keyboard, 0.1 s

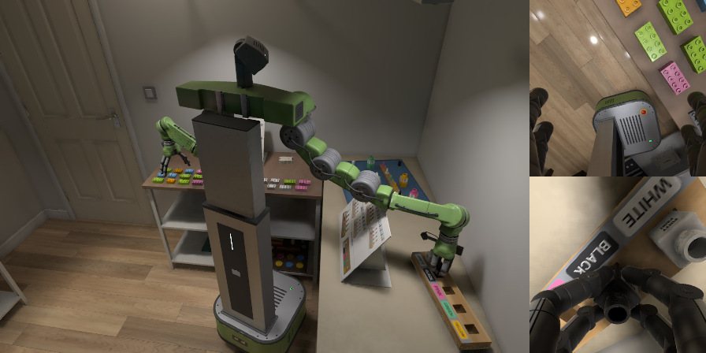R 615 992 849, 4 100 -4, 68 1 73, 6, tips 19 -11 146, 18 11 146, -18 11 146, -18 -12 145. L -542 896 1538, 0 100 0, 74 0 68, 126, tips 18 74 147, 18 -74 147, -18 -74 147, -18 74 147. Base. Camera 1061, -3 54 84, 100 5 0

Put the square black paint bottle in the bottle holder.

R> f1 x6
